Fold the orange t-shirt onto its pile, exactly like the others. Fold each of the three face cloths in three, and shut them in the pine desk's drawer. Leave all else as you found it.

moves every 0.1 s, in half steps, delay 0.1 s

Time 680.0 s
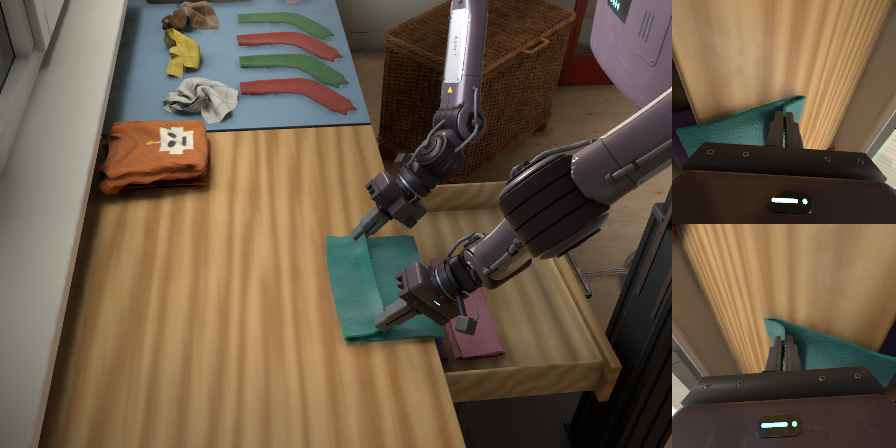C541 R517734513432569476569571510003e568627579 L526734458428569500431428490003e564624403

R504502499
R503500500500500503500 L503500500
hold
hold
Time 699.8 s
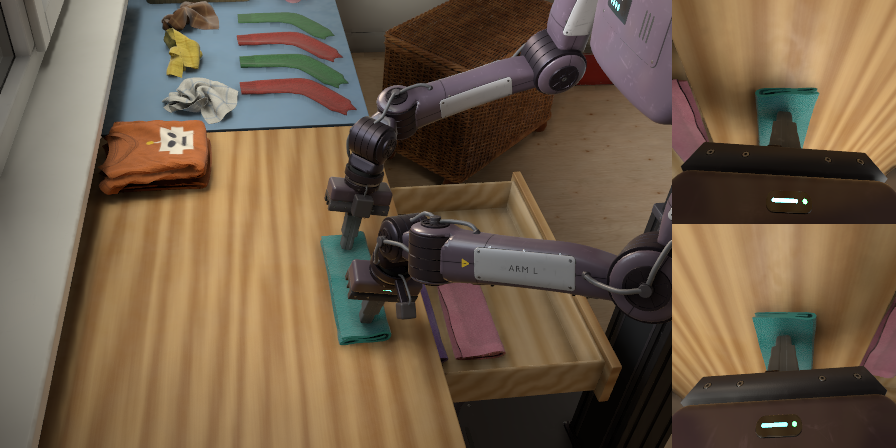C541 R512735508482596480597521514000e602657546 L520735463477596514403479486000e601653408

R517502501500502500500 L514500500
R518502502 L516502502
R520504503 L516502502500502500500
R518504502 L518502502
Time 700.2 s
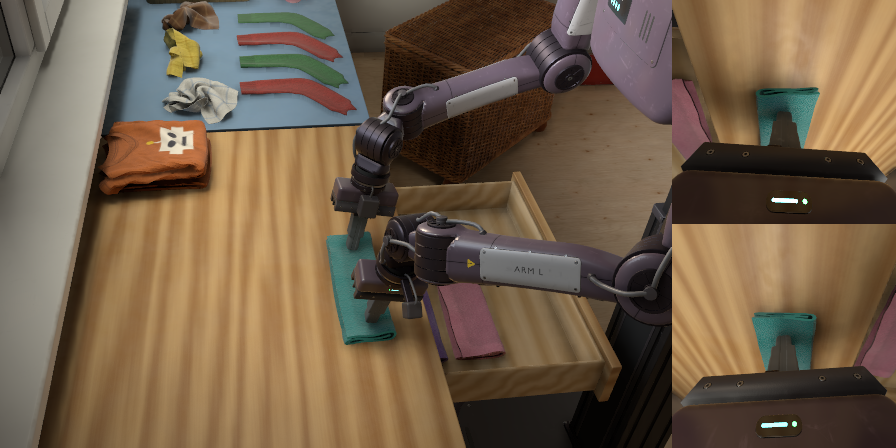C541 R516736508482596480597521514000e604657547 L523736464477596514403479486000e603654407

R520504501 L518502502
R524504502500502500500 L521504502
R525504504 L523502504
R525504504 L523502504500502500500
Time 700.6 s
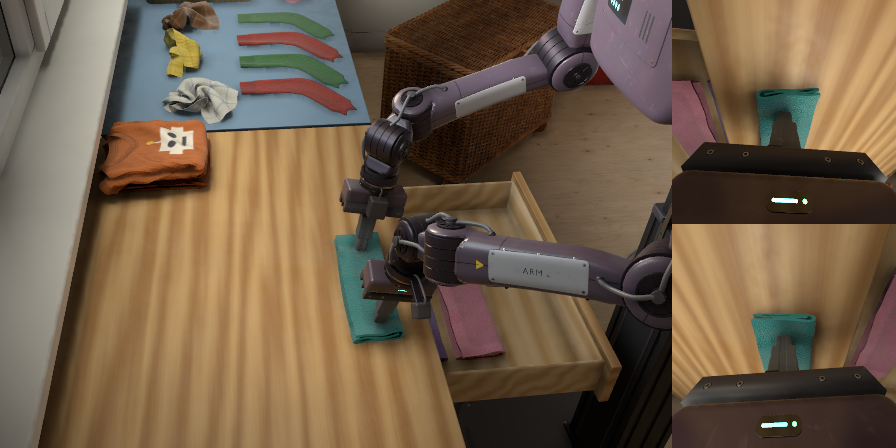C541 R520737509481596480597521513000e608657548 L527736464478596514403479487000e605654406

R524506502 L523504504
R525506504499502499500 L523504504
R527506502 L523504504
R528508504 L525504504500502500500
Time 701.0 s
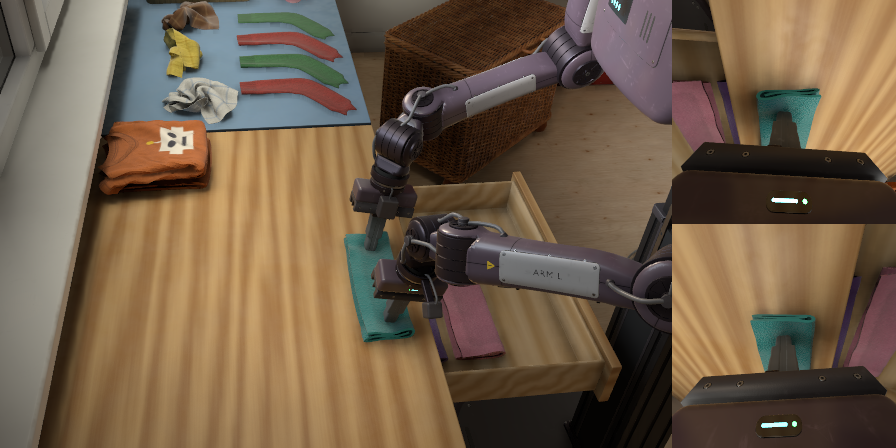C541 R524737509481596480597521512000e612656550 L531737465478596515403479488000e608654404

R528508504 L525504504
R530508505 L524506502
R530510505501502499500 L524506502
R528510504 L525506504500502500500
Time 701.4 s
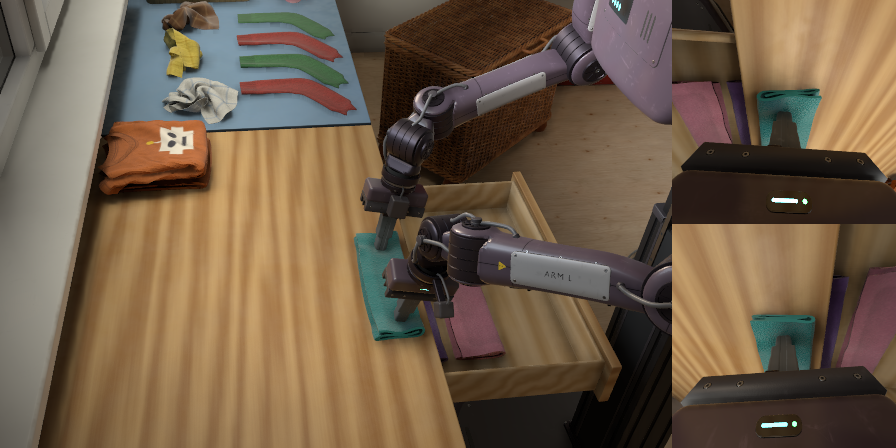C541 R529737510481596480597522511000e616655552 L536737466477596515403479489000e611654403

R530510502 L525506504
R528510504 L523506504
R527510505 L521508502
R525512504 L521508502
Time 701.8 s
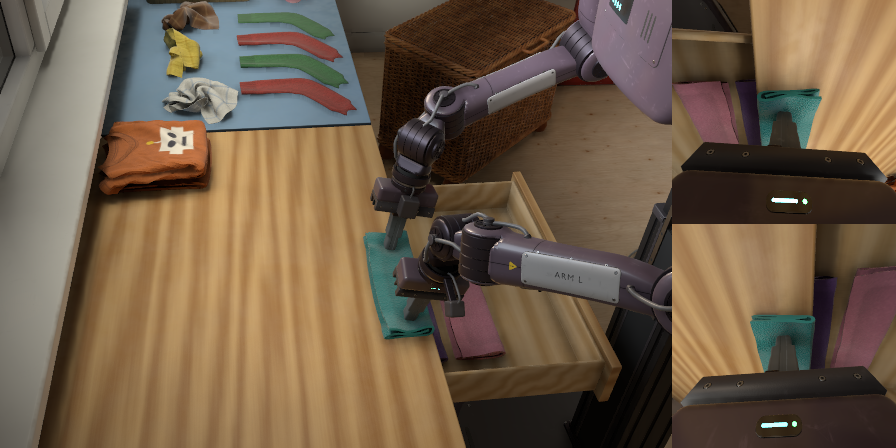C541 R534737511480596480597522511000e621654554 L540737467477596515403478489000e613654401

R524512502 L520506501
R523510504500502497500 L518508502
R520510503 L514508500499502499500
L511506500
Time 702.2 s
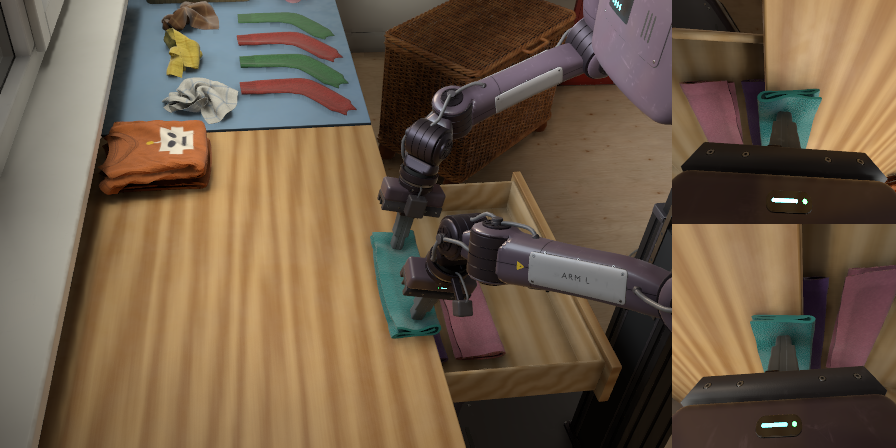C541 R537737511480596480597522510000e623653555 L543737468477596515403478489000e614654400

hold
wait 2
R510510502
R511510503 L510506499
R514510503501498499500 L513504499500498500500
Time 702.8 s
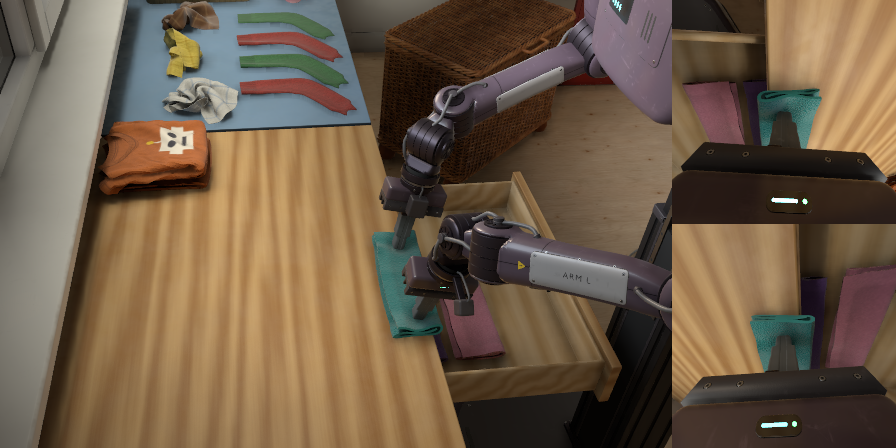C541 R537737511480596480597522510000e624653555 L543737468477596515403478490000e615654400

R514510503 L514506500
R514508503500498497500 L513506502500498497500
R513508502 L511504500500498497500
R510510502 L508504500
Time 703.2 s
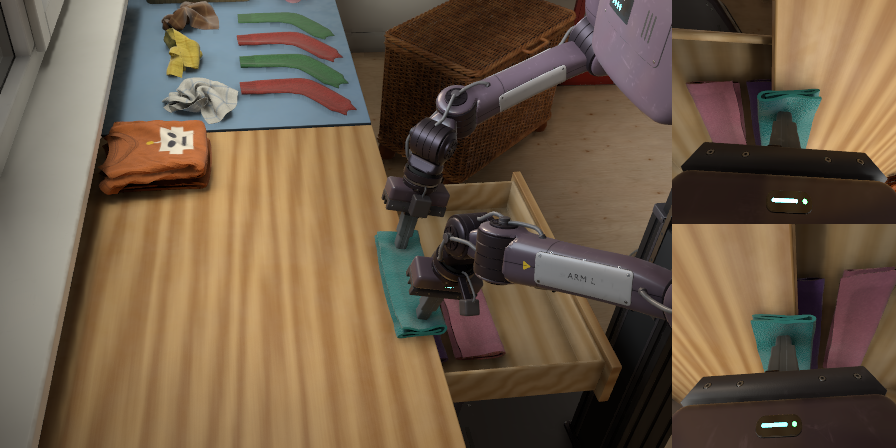C541 R538737511480596480597522511000e625653556 L545737468477596515403479489000e616654399

hold
R510508502
hold
hold
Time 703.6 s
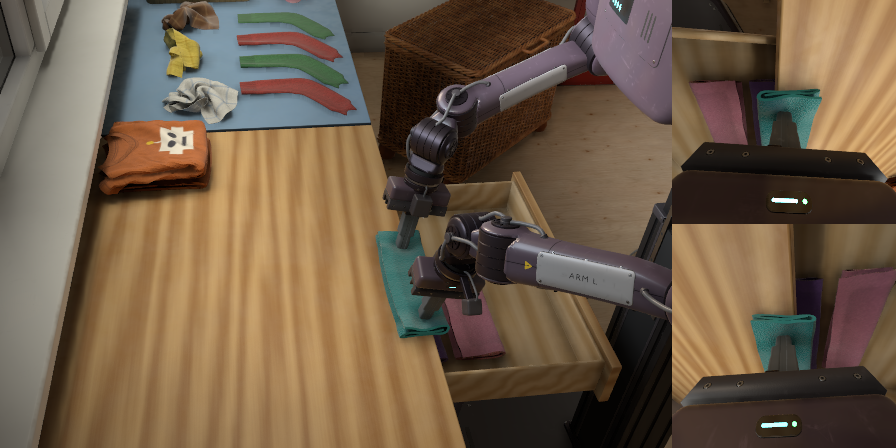C541 R539737511480596480597522511000e625653556 L546737468477596515403479488000e616654399

R506500500 L503496500
R507490502501498499510 L503486500499500501510
R504484502501498504506 L501480499498500507506
R504480502498500510509 L503478500500500511509
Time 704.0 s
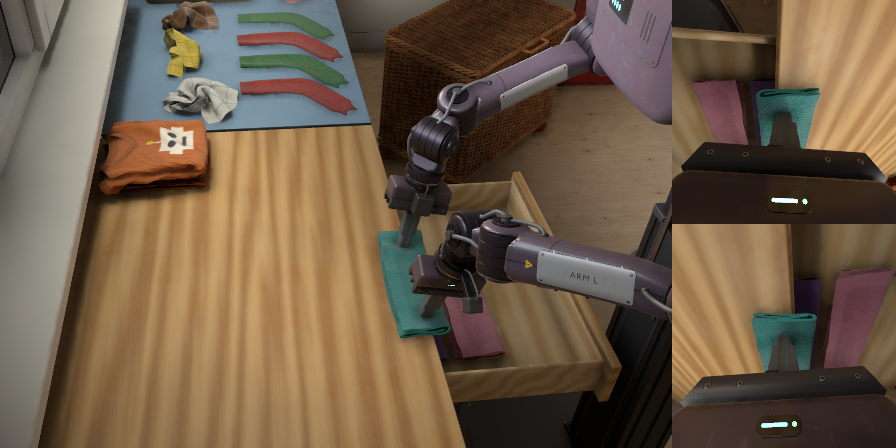C541 R540736512481596480597522512000e625652556 L546736468477596514403479488000e617654398

R508478500495498518500 L508478500499498520500
R514478500495498524507 L514478503499498525510
R520482501495496527500 L520482503498498527500
R521484502495496527505 L523486504498498527504
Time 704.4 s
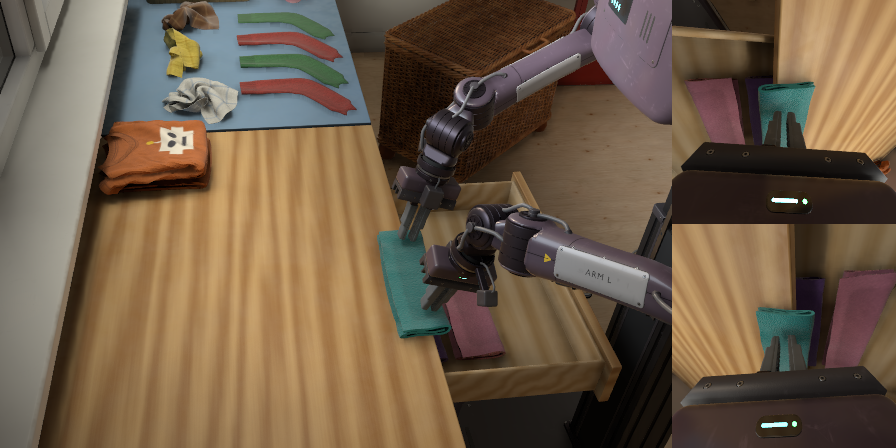C541 R541732512470593477593533512012e632648563 L548731468464592513407466488012e616651391

R523490504495498527500 L524492502499500528500
R524496505496498528505 L523496501498500530506
R527500505496498528500 L525500501496500528500
R531502504493500528505 L528502504496500528505
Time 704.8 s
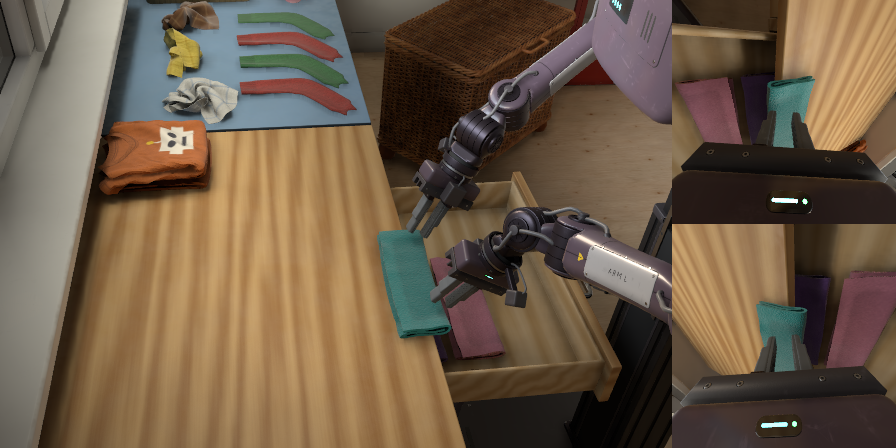C541 R546730513450582473583554513022e642639570 L553729469444582512417445489022e611648387

R532504505495500530500 L528504501498500530500
R531504507495500530505 L527504502496500531505
R524506505496500528500 L521506502496500531500
R517508501495500527500 L514508500496500528500
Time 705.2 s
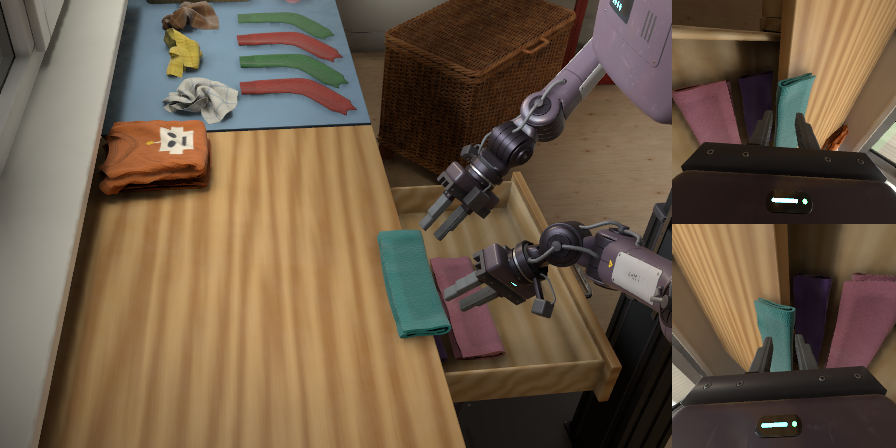C541 R552730514436570470571570511032e647636570 L559730469429570511429430490032e611651392

R508510500496500525500 L507510499498498524500
R503514500496500523504 L503514500498498521504
R501518499497500520500 L501518499497500520500
R500524500497500520500 L501524499497500520500
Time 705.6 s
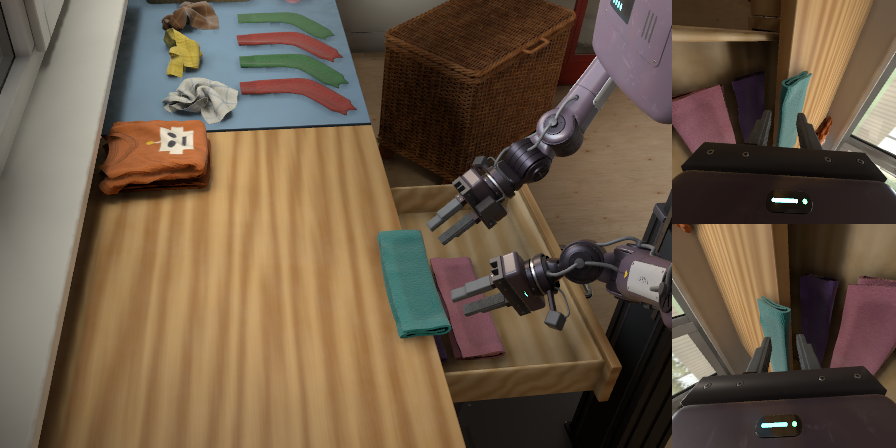C541 R554733514424556468557582509036e648637566 L560732470417555509444418492036e615655401

R499528499497500520500 L499528499497500520500
R499526499498500518500 L500526500498500518500
R500516500 L500516500500500511500
R501506499500500503503 L501504499500500503503
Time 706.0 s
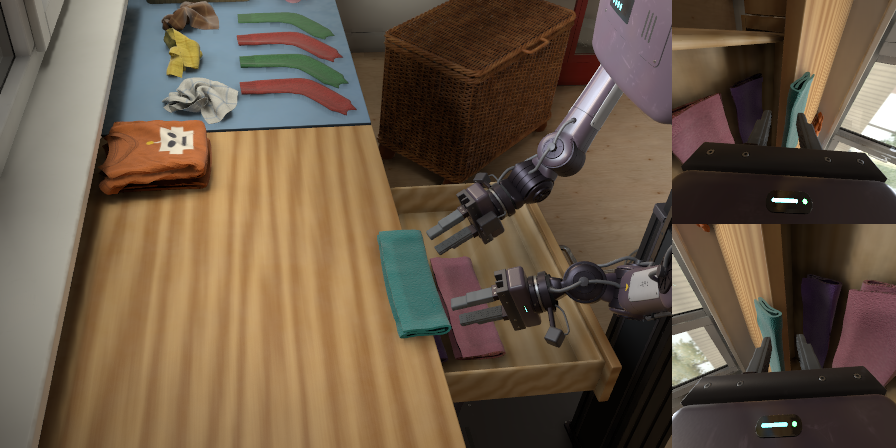C541 R554738514416543467544590507036e645642561 L560738470410543508457410494036e619657412

hold
hold
hold
hold
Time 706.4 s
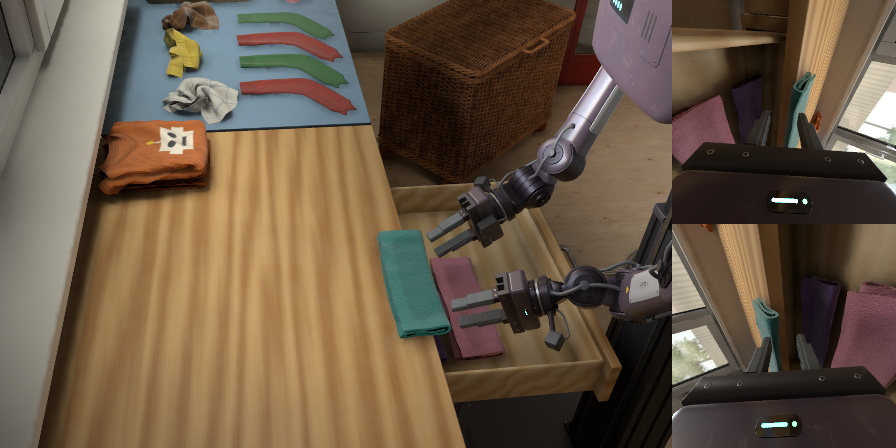C541 R554739514416542467543590506039e645643560 L560739470409541508458409494039e620657413

R500498500
hold
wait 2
R490496493 L487498501
R478492488 L474494502
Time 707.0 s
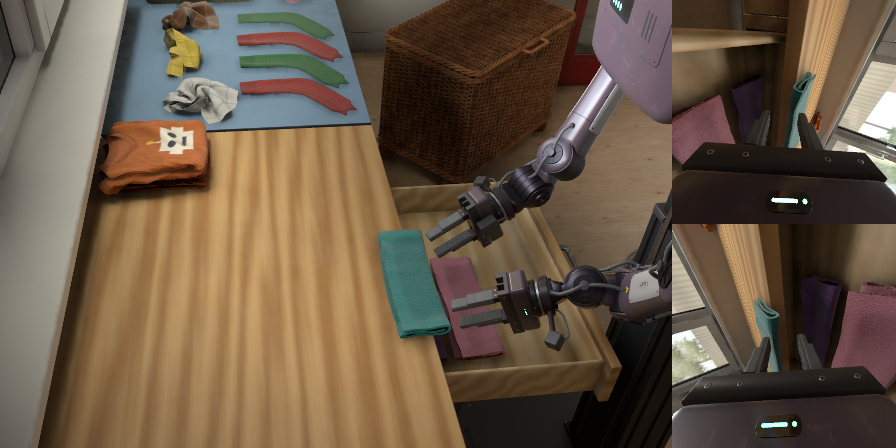C541 R554739514416542467543590507039e644643560 L560739470409542508458410494039e619657413

R474492486499500501500 L472494502
R473494489 L476496501
R478498494 L476498498499498501500
R482498495 L477498496e484498504
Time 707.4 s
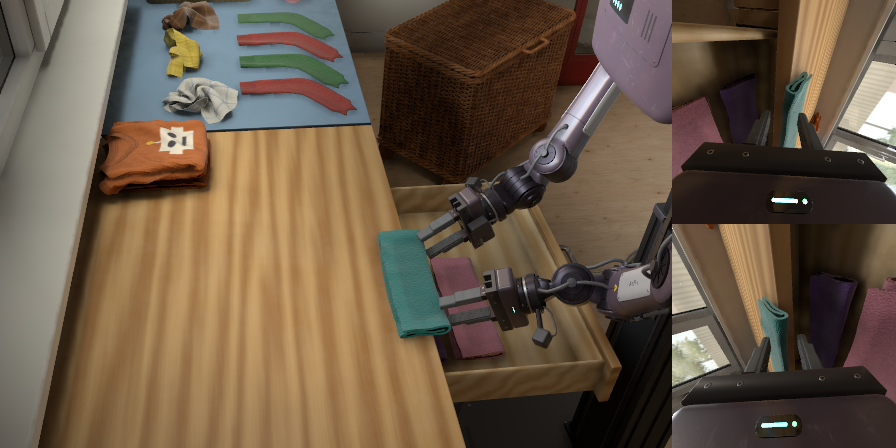C541 R548738512416542466542590506039e643644559 L554738470409542508458409494039e617657413

R482500495 L480500497
R483500497 L482500498501500501497
R487500498 L486500497
R493500498501500501485 L492500497
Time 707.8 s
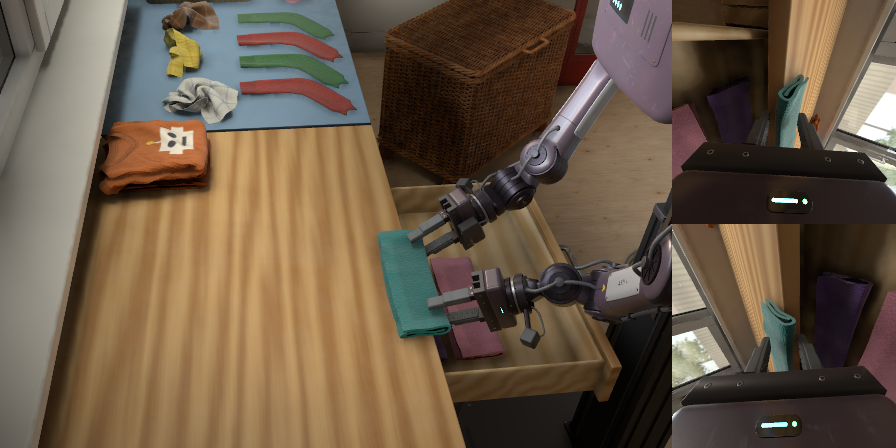C541 R544738511416542466542590506039e640646558 L549738470409541507459409494039e614657414

R499502499 L497502497
R501502499 L500502500
L503502500500500500488
hold
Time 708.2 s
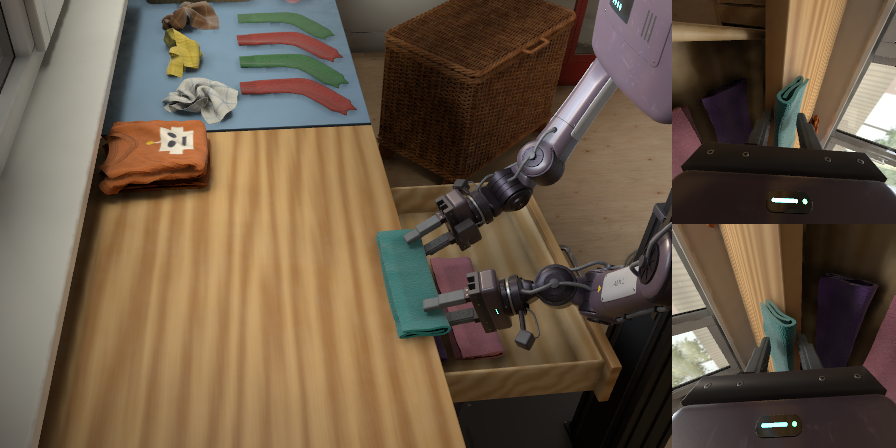C541 R543739511415541467542591506035e639647558 L548738469409541507459409494036e614657414

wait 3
L501498499
hold
hold
R501498499500500500490 L501500499500500500490
R501498499500500500490 L501500499500500500490
R501500499500500500490 L501498499500500500490
hold
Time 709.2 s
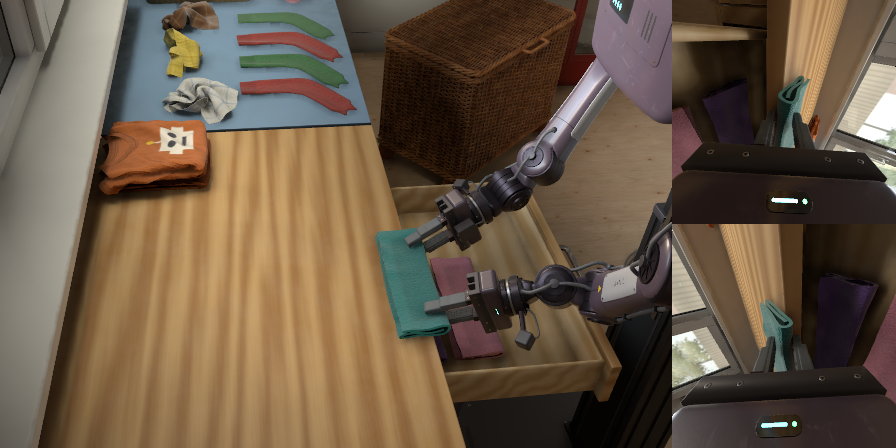C541 R543738511415542467542591506024e639647558 L548739469409541507459409494024e614657414

hold
R503498500500500500493 L503500500500500500491
R503498500500500500493 L503500500500500500493
R503502500 L503500500500500500493
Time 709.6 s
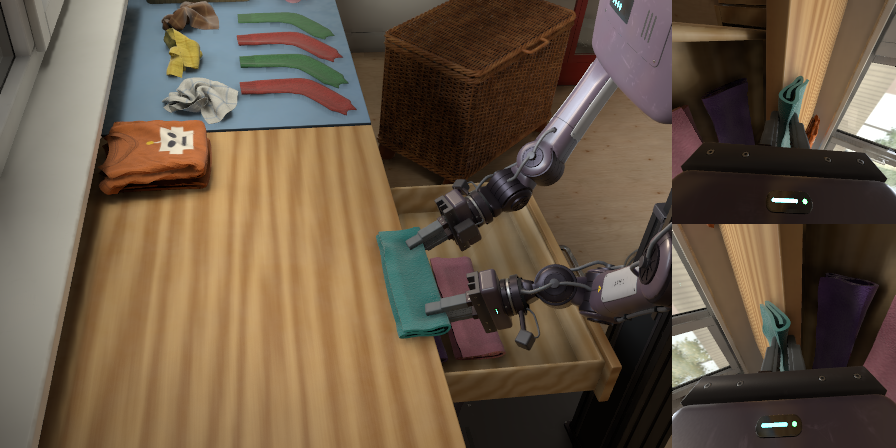C541 R543738511415541467542591506009e639647558 L548739469409541507459409494015e614657414

L500500500500500500493
L500500500500502500495
L501500499500502500495
L501500499500500500495
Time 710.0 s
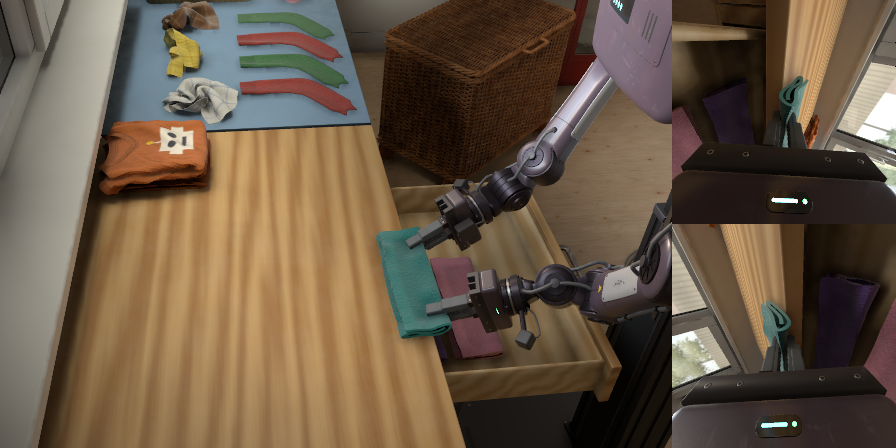C541 R543738511415541467541591506009e639647558 L548738469409541508459409494009e614657413

hold
hold
hold
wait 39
R507492502500500497500 L507494502502500496500
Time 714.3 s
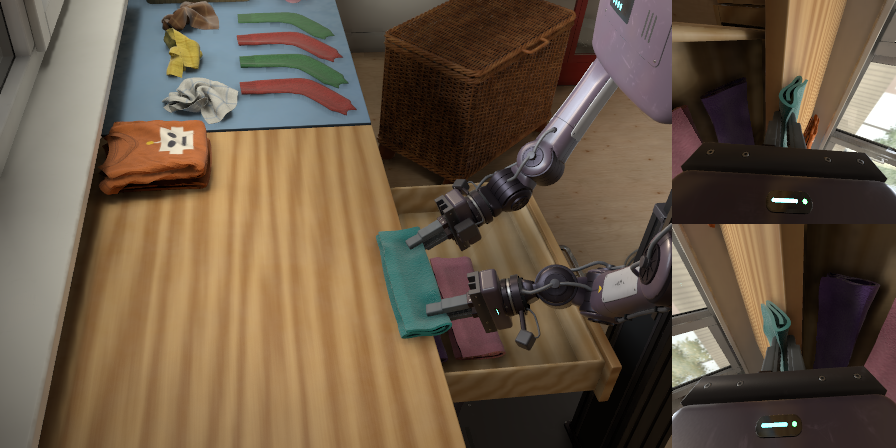C541 R543738511415541467541591506009e639647558 L548738469409540507459409494008e614657414

R511484503500500494500 L511486503502500493500
R514482503 L515482505500502494500
R515484505502500496500 L518482505500502494500
R521488508503500492500 L522486506500500492500
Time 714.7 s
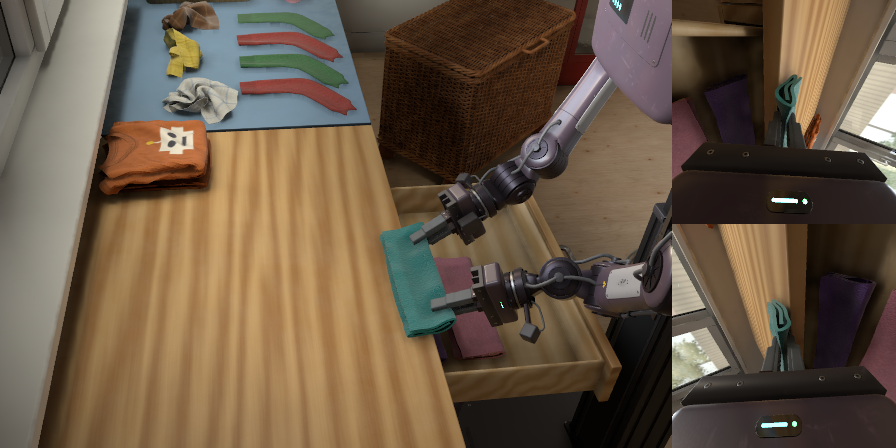C541 R545735512417544467545589506009e642644561 L551735470411545508454411494008e613656408

R525488509502500487500e522478515 L527488508502500490500
R532490511502500487500 L534492512502500487500
R538492514502500487500 L538494514502500487500
R539494513502500487500 L538494514503500486500e502498490
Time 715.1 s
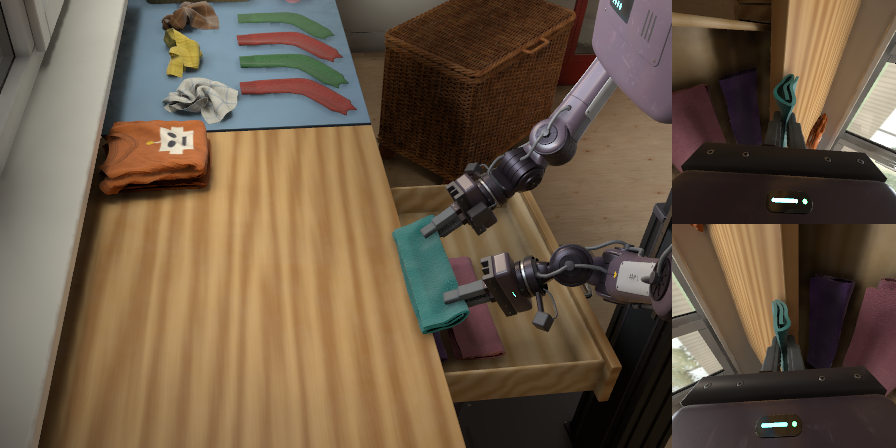C541 R551733514421552468552585508009e646640564 L557733473415552509447415493008e614656406

R539496513502500487500 L539496513503500486500e500498489
R539500513502500487500 L538498511502500487500
R539502513502500487500 L539502513500500486500
R539504513502500487500 L539504513502500484500
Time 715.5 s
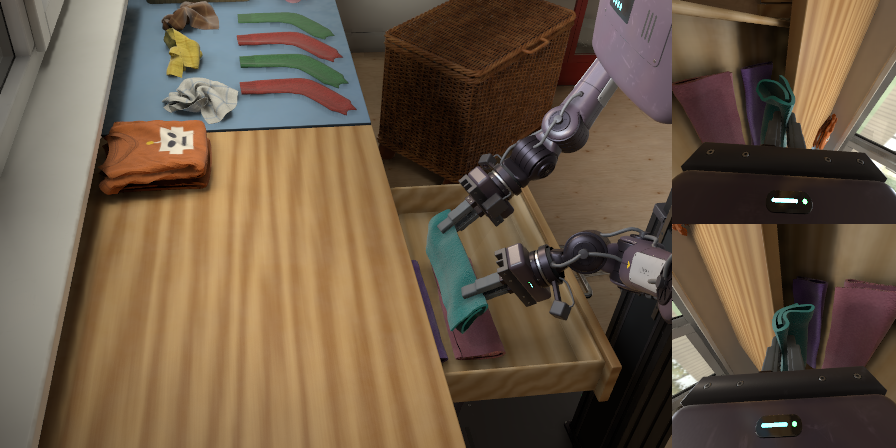C541 R560733517427561468562578509009e651633569 L566733476422561510438422491008e616655404

R541506514503500486500 L542506513503500486500
R539508513503500486500 L542508513503500486500
R541510511500500486500 L541510511502500487500
R538512511500500486500 L538512511502500484500
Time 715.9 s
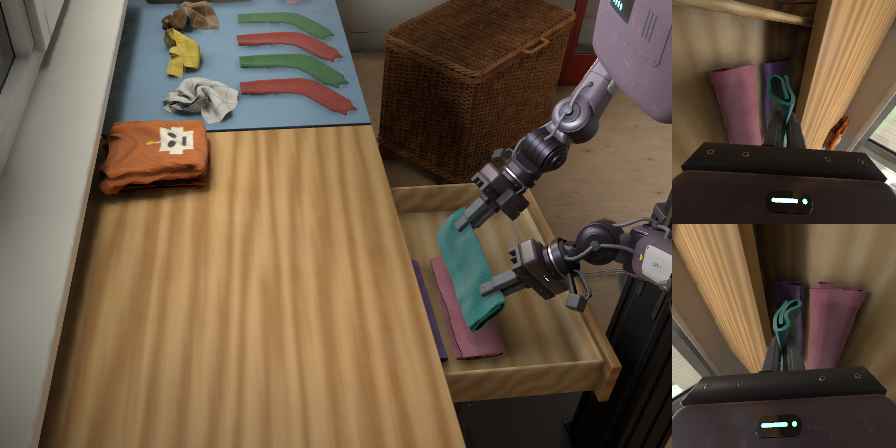C541 R568734520433568469569572510009e653630571 L574734478427568511431428490008e619656404

R536512510503500486500 L536512510502500484500
R535514508503500486500 L534514507502500487500
R534516507502500487500 L534518507502500487500e504500502
R531520507502500487500 L531522507502500487500
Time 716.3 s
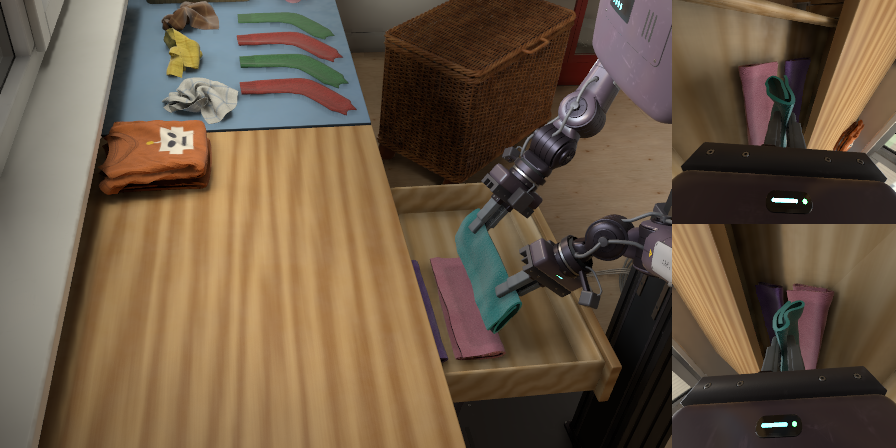C541 R577738523441575470576564511009e654627573 L583738481435575512424436489007e622656404

R528524507502500487500 L528524507502500487500
R527528505502500487500 L528526507503500486500
R525528504503500489500 L527526505502500487500
R516516502502500493500 L517518501
